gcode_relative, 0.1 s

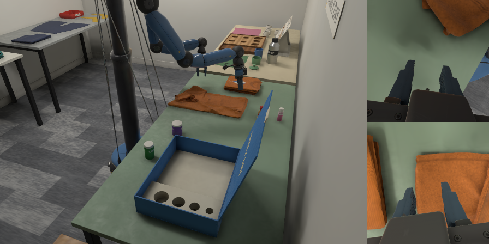R 619 -147 106, 17 -4 -98, -26 -97 0, 42. L 407 133 71, -4 -42 -91, -100 9 0, 42. Base. Camera 157 -1697 881, 5 83 -55, 100 -7 -1

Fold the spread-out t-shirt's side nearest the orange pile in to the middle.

T1 G91 G1 X6.1 Y-0.3 Z-8.2 A0.0 B0.0 C-1.5 S42.3
T2 G91 G1 X-3.3 Y-9.6 Z-5.3 A-1.0 B0.1 C-2.5 S42.1
